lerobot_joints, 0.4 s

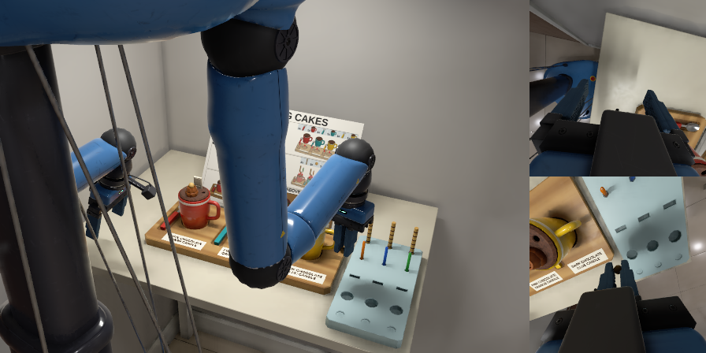R joints 1 0 105 0 -104 1, 433 -223 127, 1 -1 -100, -4 -100 1, 13. L joints 6 -33 124 -16 -94 97, 216 293 102, -7 27 -96, 97 24 0, 94. Torso joints 845. Base. Camera -432 -582 843, 72 47 -51, 56 -83 3
{"right_j1.pos": 1.0, "right_j2.pos": -0.3, "right_j3.pos": 105.0, "right_j4.pos": -0.3, "right_j5.pos": -104.3, "right_j6.pos": 1.4, "right_grip.pos": 14, "left_j1.pos": 6.4, "left_j2.pos": -32.9, "left_j3.pos": 124.5, "left_j4.pos": -16.3, "left_j5.pos": -93.8, "left_j6.pos": 97.0, "left_grip.pos": 100, "t1.pos": 845.0, "forward.pos": 0.0, "left.pos": 0.0, "turn_left.pos": 0.0}

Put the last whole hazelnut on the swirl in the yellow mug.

{"right_j1.pos": -10.7, "right_j2.pos": 7.0, "right_j3.pos": 102.2, "right_j4.pos": -0.2, "right_j5.pos": -109.0, "right_j6.pos": 12.6, "right_grip.pos": 11, "left_j1.pos": 6.4, "left_j2.pos": -32.9, "left_j3.pos": 124.5, "left_j4.pos": -16.2, "left_j5.pos": -93.8, "left_j6.pos": 97.0, "left_grip.pos": 100, "t1.pos": 845.0, "forward.pos": 0.0, "left.pos": 0.0, "turn_left.pos": 0.0}
